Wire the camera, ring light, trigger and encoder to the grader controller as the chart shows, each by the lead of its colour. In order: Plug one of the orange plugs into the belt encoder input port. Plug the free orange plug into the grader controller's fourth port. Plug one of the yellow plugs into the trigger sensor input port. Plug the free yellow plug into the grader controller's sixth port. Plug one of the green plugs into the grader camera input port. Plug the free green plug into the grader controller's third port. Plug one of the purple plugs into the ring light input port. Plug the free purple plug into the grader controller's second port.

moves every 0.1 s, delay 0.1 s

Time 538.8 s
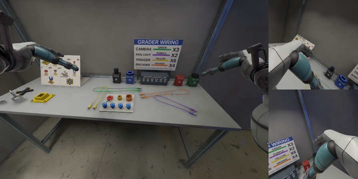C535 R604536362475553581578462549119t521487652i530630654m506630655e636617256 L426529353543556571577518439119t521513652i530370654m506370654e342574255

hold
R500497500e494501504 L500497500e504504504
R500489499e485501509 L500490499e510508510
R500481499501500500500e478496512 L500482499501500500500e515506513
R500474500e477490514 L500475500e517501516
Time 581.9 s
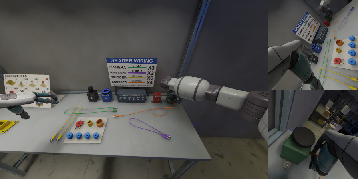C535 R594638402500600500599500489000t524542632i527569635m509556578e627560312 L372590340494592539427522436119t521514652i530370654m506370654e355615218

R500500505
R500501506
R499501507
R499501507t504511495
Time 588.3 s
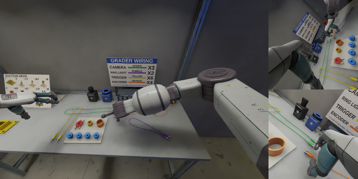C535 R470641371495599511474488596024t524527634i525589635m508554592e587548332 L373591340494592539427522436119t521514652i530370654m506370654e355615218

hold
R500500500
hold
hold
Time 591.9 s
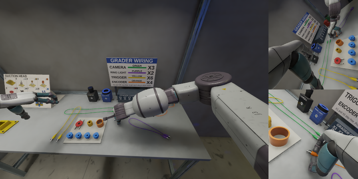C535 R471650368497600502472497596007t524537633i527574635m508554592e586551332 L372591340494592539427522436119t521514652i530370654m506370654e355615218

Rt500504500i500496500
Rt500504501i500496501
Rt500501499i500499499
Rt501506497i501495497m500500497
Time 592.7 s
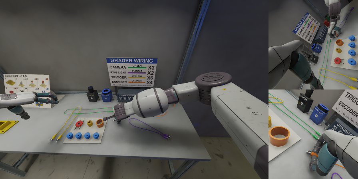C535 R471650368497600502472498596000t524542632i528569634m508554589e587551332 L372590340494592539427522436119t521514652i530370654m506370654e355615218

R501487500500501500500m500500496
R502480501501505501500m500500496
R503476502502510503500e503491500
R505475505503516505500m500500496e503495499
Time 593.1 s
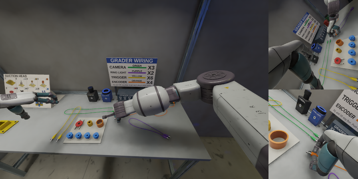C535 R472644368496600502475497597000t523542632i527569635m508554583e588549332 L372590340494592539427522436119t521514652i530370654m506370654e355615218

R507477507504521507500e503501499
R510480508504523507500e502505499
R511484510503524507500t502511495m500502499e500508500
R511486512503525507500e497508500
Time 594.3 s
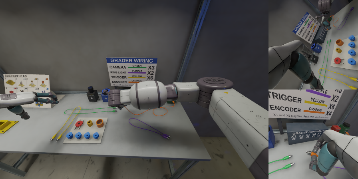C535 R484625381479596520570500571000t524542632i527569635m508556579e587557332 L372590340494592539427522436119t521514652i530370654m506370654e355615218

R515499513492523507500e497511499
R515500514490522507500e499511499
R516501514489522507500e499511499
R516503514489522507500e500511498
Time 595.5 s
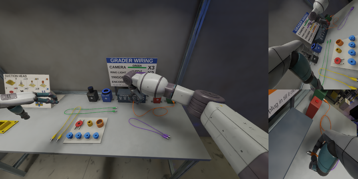C535 R502634398460592501591540486000t524542632i527569635m508556579e585573329 L372590340494592539427522436119t521514652i530370654m506370654e355615218

R501512506
R501506503
hold
R500499500500501500500
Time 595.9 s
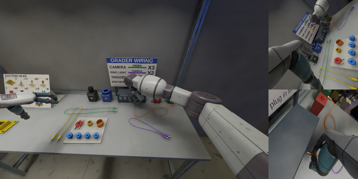C535 R503639401460592501591540486000t524542632i527569635m508556579e583574329 L372590340494592539427522436119t521514652i530370654m506370654e355615218

hold
hold
R500500502
R500499504499501500500
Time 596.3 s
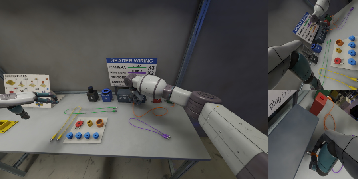C535 R502639402460592502591540485000t524542632i527569635m508556579e583574329 L372590340494592539427522436119t521514652i530370654m506370654e355615218

R499498505499502500500t503511495
R499499505499503500500
R499500505
R500500506499501500500
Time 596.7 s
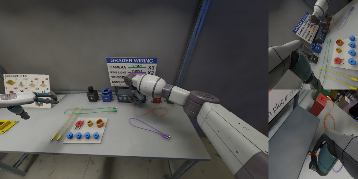C535 R502639403460592501590540482001t524542632i527569635m508556579e581574330 L372590340494592539427522436119t521514652i530370654m506370654e355615218

R500499506
R500500506
R500500505
R501500506
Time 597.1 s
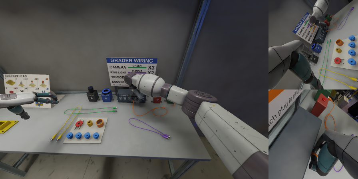C535 R502639406460592501590540481000t524542632i527569635m508556579e578573330 L372590340494592539427522436119t521514652i530370654m506370654e355615218

R501500507
R500501508
R500501509
R500501509
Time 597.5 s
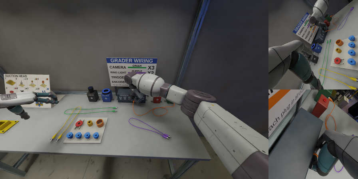C535 R502639408460592501590540481000t523542632i527569635m508556579e577573331 L372590340494592539426522436119t521514652i530370654m506370654e355615219

R500501507
R500500507
hold
R500501506500500500500
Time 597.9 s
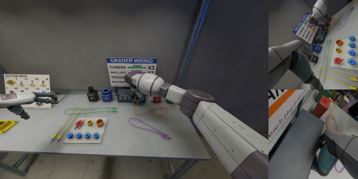C535 R502639409460592501590540481000t522542632i527569635m508556579e576573331 L372590340494592539426522436119t521514652i530370654m506370654e355615219

hold
hold
R500501502t505510497i502488493
R500501500
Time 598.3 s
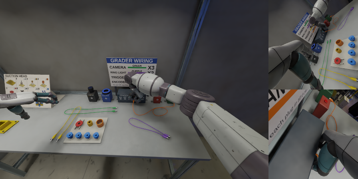C535 R502639409460592502590540481000t522543632i527570635m508556579e576573331 L372590340494592539426522436119t521514652i530370654m506370654e355615219

R500501498
R500501497
hold
hold
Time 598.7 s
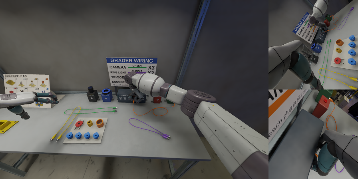C535 R503638408460592502590540481000t524542632i527569635m508556579e577573330 L372590340494592539427522436119t521514652i530370654m506370654e355615218

hold
Li499500500m500508500
Li496500500m500532494
Li493500499m501561471
Li493500499m502561446
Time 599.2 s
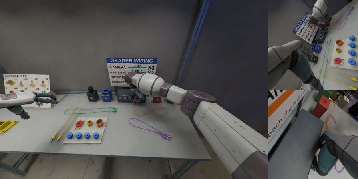C535 R503638408460592501590540481000t524542633i527569635m508556579e577573330 L372590340494592539427522436116t521514652i528371654m506384653e355615218

Lm502536454
hold
Lm501503491
Lm501501493
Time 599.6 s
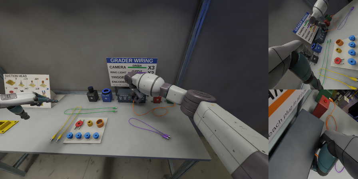C535 R503638408460592501590540481000t524542633i527569635m508556579e577573330 L372590340494592539427522436086t521514652i521371653m508445600e355615218

hold
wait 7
R500500500
hold
hold
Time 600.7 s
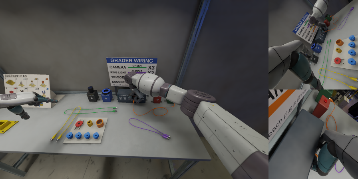C535 R503638408460592501590540481000t524542633i527569635m508556579e577573331 L372590340494592539427522436086t521514652i521371653m509446593e355615218

hold
Rt504510496i502490494 L500503499t500499500i500505501
Rt502505499i501495498 L499508498t500496501i500511502
Rt500499500i500499500 L498512498499501501500t500493501i500513501
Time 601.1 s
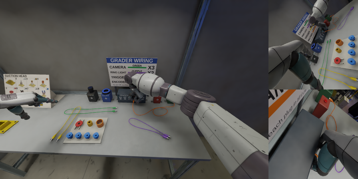C535 R502638408460592501590540481000t524542633i527569635m508556579e577573331 L372591340494592539427522436083t522513652i521374653m509446593e355615218

R500499499i500501500 L498515497499502501500t500491501i500512501
R499494497 L498519497498503502500t500490500i500510500
R498488494t500500499i500501499 L497523496497505503500t500490500i500510500
R501477490t500498500i500502500 L496524495495509505500t500490500i500510495
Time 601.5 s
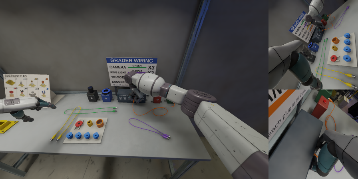C535 R502637407460592501590540481003t524540633i527571636m508556579e578573330 L371598339493593537424519438063t522501653i521390655m509446593e357617215

R507470484501499499500t500495500i499505499m500499502 L497525495493512507500t500490500i501510489
R518466475504496497500t501492501i499511500m500499506 L497525495493514508500t500491499i502509485
R528467467508491496500t501491502i499511500m500500507e551475491 L498525495494515507500t501490492i503509486
R536469462512486493500t500495500i499507500m500500507e560464487 L498524495494516506500t502489484i502504492
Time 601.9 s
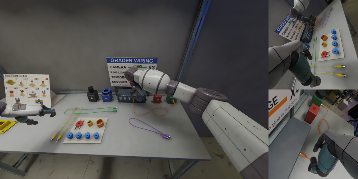C535 R507624399462593504592538487013t524534633i526580635m508555583e587569329 L370610336490595530412506452043t522488652i523405640m509446593e354613214

R539472459514483491500t500499500m500500507e559467482 L498523496493517505500t502490482i501503497
R540476460514481489500t500502499m500499506e555475478 L496524496492517503500t500494489i500503499
R541479464514479488500e552477475 L495524497492517500500t500496495
R543482469513477487500t500501500e550478472 L496522498491516497500t500497499i500501500
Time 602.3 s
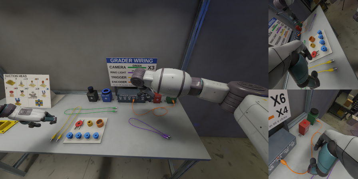C535 R524613383473595517595524518017t524532633i525584635m508555592e611556322 L368620334491597523403497475028t524476634i525411635m509446593e350608216

R544484474512477487500e550479468 L497520499490514495500t500497499
R545486478510477487500e549481464 L497519499490512494500t500501501i500501500
R546488481509477487500e549482459 L497518500491511494500t500499500i500500501
R546490485508476487500e550485453 L498518500491510494500i500500501e492484518
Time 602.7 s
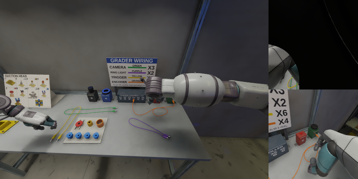C535 R543606373484595526586500552017t524532633i525584635m508554592e632548309 L367629333502599511400503495025t524474634i525412635m509446593e347603223

R547491487507476488500e550494446 L498517501492509494500i500499500e489479516
R548492490506475488500 L498515501494506496500e493486512
R550493492505475488500 L500515500496503497500e500498509
R551493493505475488500 L501513500498502499500
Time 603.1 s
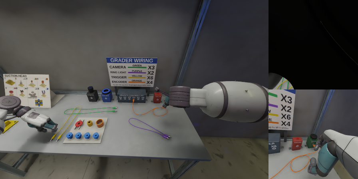C535 R564603368492595531560480578017t524532633i525584635m508554592e653543286 L367636332511599500401511506024t524473633i525411635m509446593e344596230

R552494493504474489500 L500513500498501499500i500501500
R553494493503474489500 L500510500499501500500
R555493493503474489500 L500507500
R558493493503474489500
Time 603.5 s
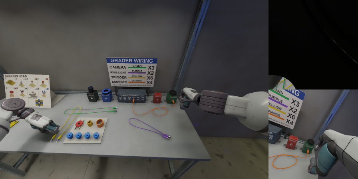C535 R586600365498594533522468592017t524532633i525584635m508554592e670542255 L367641333512599498401512507024t524473633i525412635m509446593e345598232

R559493493503474490500
R555492494504478492500
R550493495503482493500
R546494496503484493500
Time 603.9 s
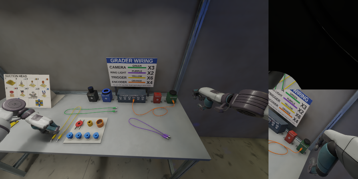C535 R609597362501593537484464592017t524532633i525584635m508554592e675543225 L367641333512599498401512507024t524473633i525412635m509446593e345598232

R544494497503486494500
R542495497502488495500e498503476
R536496496501491496500e499503482
R528497497501493497500e499502487
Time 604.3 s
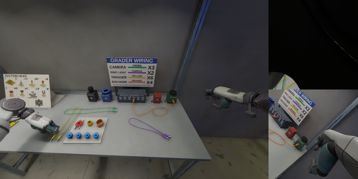C535 R627595359502592540463464585017t524532633i525584635m508554592e676543211 L367641332512599497401512507024t524473633i525412635m509446593e345598231

R520496499501496498500e500500492
R512499499501498498500e501500495
R505500500e500500498
R501500500e501500500
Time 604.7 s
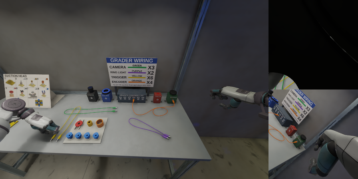C535 R635594359503591542457463582017t524532633i525584635m508554592e675544207 L367641333512599497401512507024t524473633i525412635m509446593e345598232

Re500501501
L500500500
Le498495499
Le492483498
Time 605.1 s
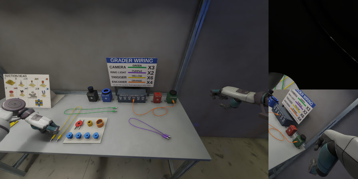C535 R635594359503591542457463583017t524532633i525584635m508554592e675544207 L367641332512599497401512507024t524473633i525412635m509446593e345598232

Le487473498
Le486470498
Le487469499
Le488469500
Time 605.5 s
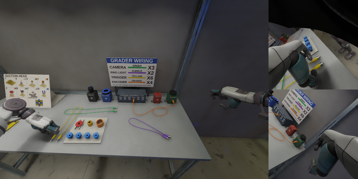C535 R635594359503591542457463583017t524532633i525584635m508554592e676544207 L367642333511599497401512507024t524473633i525412635m509446593e340589231

Le489470501
Le492477501
hold
hold
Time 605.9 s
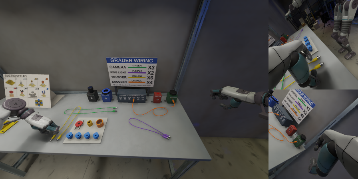C535 R635594359503591542457464583017t524532633i525584635m508554592e675544207 L367641332511599497401512507024t524473633i525412635m509446593e336576232

hold
hold
L499502499
L498504498
L498505498500499499500
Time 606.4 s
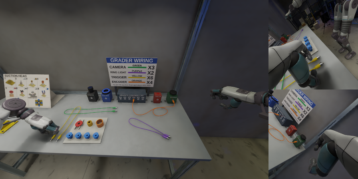C535 R635594359503591542457463583017t524532633i525584635m508554592e675544207 L366642332512599497401512507024t524473633i525412635m509446593e336576231

L498505498
L498505498
L498504498
L499504499
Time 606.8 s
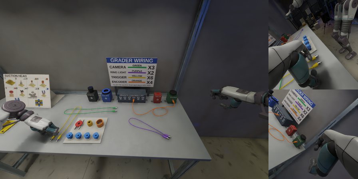C535 R635594359503591542457463583017t524532633i525584635m508554592e676544207 L366644331513599498401513506024t524473633i525412635m509446593e336577231

L499505499
L499505499500499500500
L499505499
L500505500
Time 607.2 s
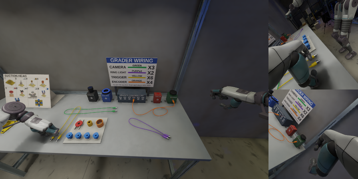C535 R635594359503591542457463583017t524532633i525584635m508554592e675544207 L365646331513599498401513506024t524473633i525412635m509446593e336577230

L500506500
L500505500
L500505500
L500506500
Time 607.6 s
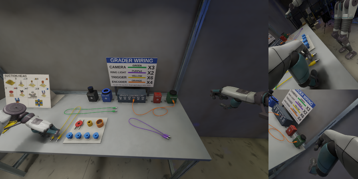C535 R635594359503591542457463583017t524532633i525584635m508554592e675544207 L365648331513599498401513506024t524473633i525412635m509446593e336579230

L500506500
L500500500
hold
hold
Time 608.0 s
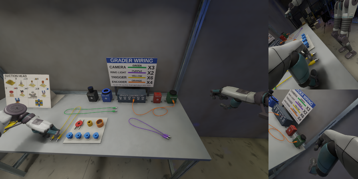C535 R635594359503591542457463583017t524532633i525584635m508554592e675544207 L365649331512599498401512506024t524473633i525412635m509446593e337579230

hold
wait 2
L497500500t500498500i500501500
L494501501500500501500t500495500i500505500
L492501501500500502500i501505500
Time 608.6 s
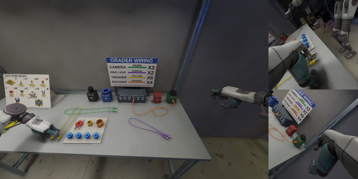C535 R635594359503591542457463583017t524532633i525584635m508554592e675544207 L364649331512599498401513506022t524472633i525412635m509446593e337579230

L492501501500500503500t500497500i500502500
L493502500500500505500t500498500i500498500
L495502500500500506500
L497502500500501506500t500498500
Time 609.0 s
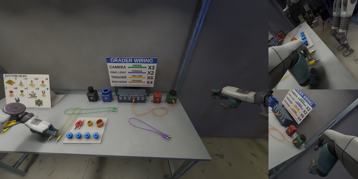C535 R635594359503591542457463583017t524532633i525584635m508554592e675544207 L361649331507600498400507506016t524466633i525414635m509446593e336578231

L499502500500501505500t500498500
Lt500498501
hold
Lt500498500
